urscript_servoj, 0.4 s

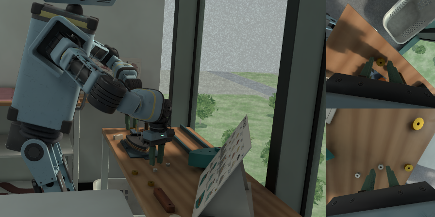R joints 67 61 -81 113 65 -77 -74, 373 -304 842, 0 0 -100, -78 -62 0, 31. L joints 72 60 -97 122 58 -72 17, 315 269 820, 0 0 -100, 79 62 0, 38. Torso joints 497. Base. Camera 160 -1873 1394, 14 97 -21, 99 -13 6
servoj([1.1698, 1.0604, -1.4174, 1.9761, 1.1376, -1.3361, -1.2955]) # right
rq_move(184) # right
servoj([1.2607, 1.0484, -1.6871, 2.1361, 1.0147, -1.2498, 0.2939]) # left
rq_move(167) # left
set_torso([0.497])
set_base([0.000, 0.000, 0.0000])

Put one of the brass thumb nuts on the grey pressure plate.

servoj([1.2517, 1.0443, -1.6895, 2.1263, 1.0054, -1.2409, 0.2932]) # left
rq_move(223) # left
set_base([0.000, 0.000, 0.0001])
